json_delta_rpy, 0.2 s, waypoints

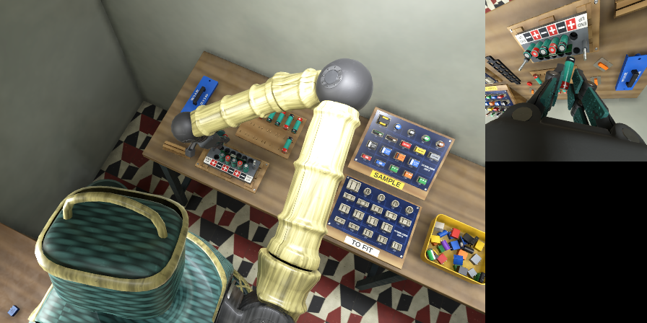R 570 84 969, 34 -25 -90, 60 80 1, 17. Base. Camera 64 -168 2269, 33 11 -94, 34 -94 1

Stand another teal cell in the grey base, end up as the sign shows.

{"arm": {"position": {"x": -16.2, "y": 15.4, "z": -10.0}, "rotation": {"roll": -5.4, "pitch": -6.5, "yaw": -3.7}, "grip": 0.00}, "base": {"forward": 0.1, "left": 0.0, "turn_left": 0.0}}
